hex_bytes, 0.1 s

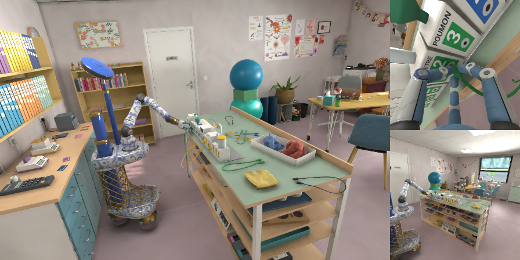R -108 751 1992, 78 57 25, -54 82 -18, 15, tips 0 -12 143, 15 7 145, -16 7 146. Base. Camera 1660, -3 36 93, 100 8 0

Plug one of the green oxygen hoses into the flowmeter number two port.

8088217FB86280780EDD78007E281B80380680E815803804800800800
